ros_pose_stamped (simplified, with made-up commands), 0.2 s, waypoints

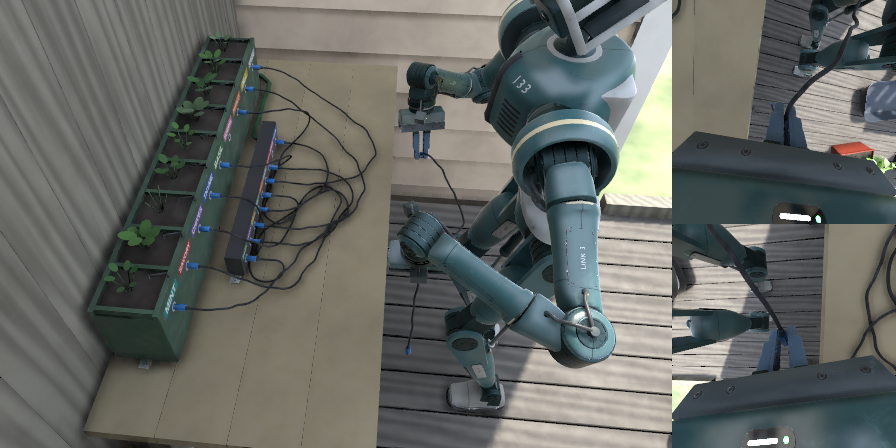R 284 -119 908, -9 31 -95, 98 20 -2, 12. L 286 336 1002, -7 -29 -95, -100 1 7, 4. Base. Camera 360 1028 1961, 8 -64 -76, -99 -12 -1
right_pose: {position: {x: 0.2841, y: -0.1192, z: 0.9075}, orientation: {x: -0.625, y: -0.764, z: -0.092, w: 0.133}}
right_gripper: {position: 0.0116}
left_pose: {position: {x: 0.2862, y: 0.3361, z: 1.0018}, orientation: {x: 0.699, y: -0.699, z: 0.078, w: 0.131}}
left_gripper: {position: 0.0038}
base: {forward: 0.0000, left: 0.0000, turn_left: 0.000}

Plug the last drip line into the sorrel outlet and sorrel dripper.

right_pose: {position: {x: 0.2870, y: -0.1085, z: 0.9272}, orientation: {x: -0.619, y: -0.770, z: -0.087, w: 0.129}}
right_gripper: {position: 0.0000}
left_pose: {position: {x: 0.2875, y: 0.3407, z: 1.0471}, orientation: {x: 0.696, y: -0.702, z: 0.074, w: 0.130}}
left_gripper: {position: 0.0000}
base: {forward: 0.0001, left: 0.0000, turn_left: 0.000}
